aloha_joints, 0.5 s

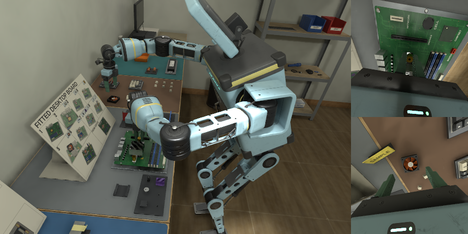R joints 118 36 -100 50 -83 85 -143, 652 -378 98, -1 0 -100, -40 -92 1, 82. L joints 107 21 -90 94 82 -88 146, 495 57 56, 0 1 -100, -95 30 0, 16. Torso joints 416. Base. Camera 492 896 764, -15 -81 -57, -99 14 7
[1.873, 0.362, -1.566, 1.644, 1.428, -1.541, 2.550, 0.14, 2.058, 0.620, -1.748, 0.870, -1.449, 1.479, -2.493, 0.75, 0.416, 0.000, 0.000, 0.000]

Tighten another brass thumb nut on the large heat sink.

[1.903, 0.358, -1.613, 1.635, 1.461, -1.505, 1.453, 0.00, 2.052, 0.617, -1.749, 0.864, -1.449, 1.477, -2.496, 0.75, 0.417, 0.000, 0.000, 0.000]
